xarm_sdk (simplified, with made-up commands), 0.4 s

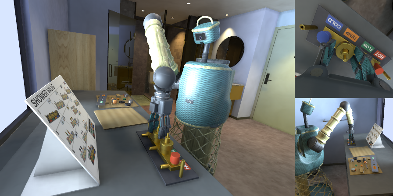R 707 93 72, -1 0 -100, 23 97 0, 55. Base. Camera 1194 411 364, -75 -61 -25, -65 76 9
arm.set_servo_cartesian([706.8, 93.1, 71.9, 179.8, -0.4, 166.7])
arm.set_gripper_position(420)
base.move(0.0, 0.0, 0.0)

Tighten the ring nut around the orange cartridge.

arm.set_servo_cartesian([706.2, 93.8, 72.8, 179.2, -0.4, 218.4])
arm.set_gripper_position(419)
